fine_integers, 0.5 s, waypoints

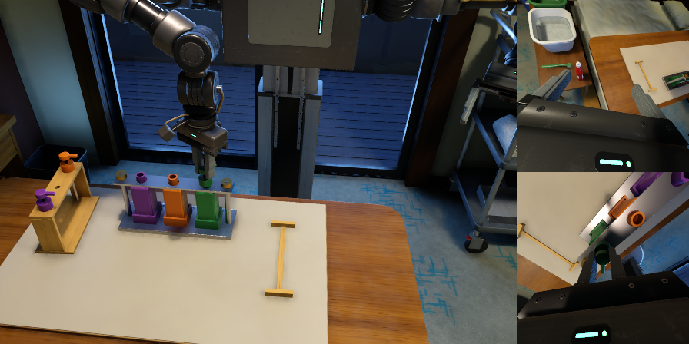R 479 -161 182, 1 0 -100, -52 -85 0, 22. L 479 429 347, 69 -34 -64, -42 -91 3, 110. Base. Camera 1289 56 820, -79 -9 -61, -12 99 1
47909,-16146,18219,30213,-8547,167,2238,47946,42875,34666,26078,-5603,12178,11000,0,0,0

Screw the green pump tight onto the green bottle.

47943,-16084,18191,21542,-22983,163,1450,47963,42849,34676,26077,-5606,12180,11000,-5,-1,1
